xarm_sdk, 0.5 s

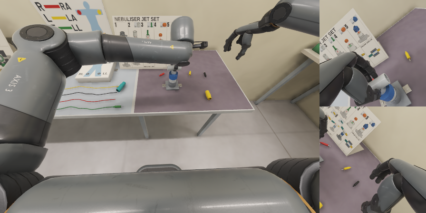R 600 -365 216, 0 -1 -100, 97 25 0, 58, tips 17 10 123, 27 83 125, 6 84 125, -13 40 67. L 614 -102 142, 2 0 -100, -100 -5 -2, 25, tips 16 -24 123, 25 -65 125, 6 -66 125, -13 -42 57. Base. Camera 122 -3 483, 57 -2 -82, -4 -100 0
right.set_servo_cartesian([600.1, -365.2, 216.5, 180.0, 0.3, 104.5])
right.set_gripper_position(509)
right.move_thumb(16.6, 9.6, 123.4)
right.move_index(26.9, 83.3, 124.9)
right.move_middle(5.6, 83.9, 124.7)
right.move_ring(-13.1, 40.0, 66.6)
left.set_servo_cartesian([613.7, -101.9, 142.0, -179.0, 0.0, -87.3])
left.set_gripper_position(220)
left.move_thumb(15.8, -24.0, 123.1)
left.move_index(25.1, -64.7, 125.0)
left.move_middle(5.6, -66.1, 124.6)
left.move_ring(-13.5, -41.9, 57.4)
base.move(0.0, 0.0, 0.0)

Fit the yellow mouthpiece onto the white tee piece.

right.set_servo_cartesian([600.1, -365.2, 216.4, 180.0, 0.3, 104.5])
right.set_gripper_position(507)
right.move_thumb(16.0, 8.8, 123.4)
right.move_index(27.1, 83.1, 124.9)
right.move_middle(5.6, 84.4, 124.6)
right.move_ring(-13.2, 39.9, 66.7)
left.set_servo_cartesian([613.6, -101.8, 142.2, -179.0, 0.0, -87.3])
left.set_gripper_position(316)
left.move_thumb(17.0, -21.0, 124.0)
left.move_index(26.2, -72.5, 124.8)
left.move_middle(5.6, -73.1, 124.6)
left.move_ring(-13.3, -40.0, 65.6)
